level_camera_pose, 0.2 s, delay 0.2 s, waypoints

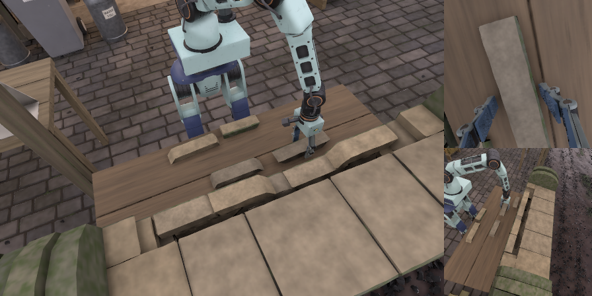R 237 876 609, 1 100 0, -39 1 92, 78. Base. Camera 919, -8 81 58, 100 10 0
R559719402501600500461501592078 B500500500

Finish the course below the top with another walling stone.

R559722402502600500461501592078
